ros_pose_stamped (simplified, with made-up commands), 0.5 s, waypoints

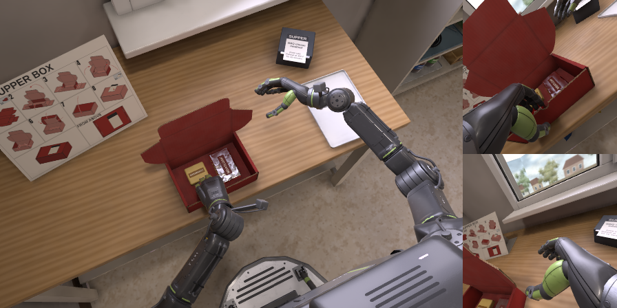R 613 -171 927, 9 86 -51, 99 -10 0, 72, tips 15 3 124, 21 91 125, 4 90 125, -12 92 122, -28 93 108. L 437 70 838, 13 0 -99, -99 10 -13, 36, tips 15 -22 124, 21 -72 125, 4 -73 125, -12 -73 121, -27 -74 109. Base. Camera 148 166 1885, 34 -17 -92, -42 -91 1
right_pose: {position: {x: 0.6130, y: -0.1709, z: 0.9269}, orientation: {x: -0.644, y: -0.581, z: -0.371, w: 0.331}}
right_gripper: {position: 0.0722}
right_thumb: {thumb_x: 0.0147, thumb_y: 0.0033, thumb_z: 0.1245}
right_index: {index_x: 0.0213, index_y: 0.0906, index_z: 0.1254}
right_middle: {middle_x: 0.0040, middle_y: 0.0904, middle_z: 0.1252}
right_ring: {ring_x: -0.0124, ring_y: 0.0917, ring_z: 0.1218}
right_little: {little_x: -0.0277, little_y: 0.0925, little_z: 0.1080}
left_pose: {position: {x: 0.4370, y: 0.0696, z: 0.8376}, orientation: {x: -0.669, y: 0.740, z: -0.045, w: 0.049}}
left_gripper: {position: 0.0359}
left_thumb: {thumb_x: 0.0153, thumb_y: -0.0215, thumb_z: 0.1242}
left_index: {index_x: 0.0210, index_y: -0.0722, index_z: 0.1253}
left_middle: {middle_x: 0.0041, middle_y: -0.0725, middle_z: 0.1251}
left_ring: {ring_x: -0.0123, ring_y: -0.0730, ring_z: 0.1214}
left_little: {little_x: -0.0274, little_y: -0.0744, little_z: 0.1093}
base: {forward: 0.0000, left: 0.0000, turn_left: 0.000}

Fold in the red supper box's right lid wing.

right_pose: {position: {x: 0.6541, y: -0.1478, z: 0.9132}, orientation: {x: -0.641, y: -0.585, z: -0.367, w: 0.336}}
right_thumb: {thumb_x: 0.0148, thumb_y: 0.0034, thumb_z: 0.1244}
right_index: {index_x: 0.0213, index_y: 0.0912, index_z: 0.1253}
right_middle: {middle_x: 0.0043, middle_y: 0.0899, middle_z: 0.1252}
right_ring: {ring_x: -0.0124, ring_y: 0.0915, ring_z: 0.1218}
right_little: {little_x: -0.0276, little_y: 0.0927, little_z: 0.1083}
left_pose: {position: {x: 0.4371, y: 0.0699, z: 0.8374}, orientation: {x: -0.669, y: 0.740, z: -0.045, w: 0.048}}
left_gripper: {position: 0.0358}
left_thumb: {thumb_x: 0.0154, thumb_y: -0.0212, thumb_z: 0.1242}
left_index: {index_x: 0.0209, index_y: -0.0725, index_z: 0.1253}
left_middle: {middle_x: 0.0042, middle_y: -0.0727, middle_z: 0.1251}
left_ring: {ring_x: -0.0123, ring_y: -0.0729, ring_z: 0.1214}
left_little: {little_x: -0.0273, little_y: -0.0751, little_z: 0.1093}
base: {forward: 0.0000, left: 0.0001, turn_left: 0.000}
